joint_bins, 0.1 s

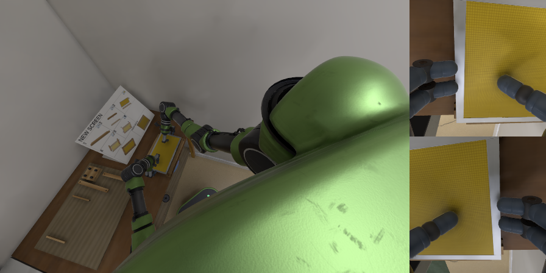R joints -4 31 50 38 -105 61, 588 -109 834, -5 6 -100, 58 -81 -8, 40, tips 0 -29 130, 12 27 130, -12 29 131. L joints -14 -8 101 32 -60 132, 456 66 832, 5 -7 -100, 58 -81 8, 40, tips 0 29 129, 12 -28 131, -12 -28 130. Torso joints 701. Base. Head -37 62. Camera 86 -39 1688, 37 -28 -88, -60 -80 0

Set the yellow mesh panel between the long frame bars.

128 129 125 128 130 127 52 128 128 128 128 128 128 128 128 127 128 128 126 129 129 127 50 128 128 128 128 128 128 128 128 128 128 128 128 128 128 128
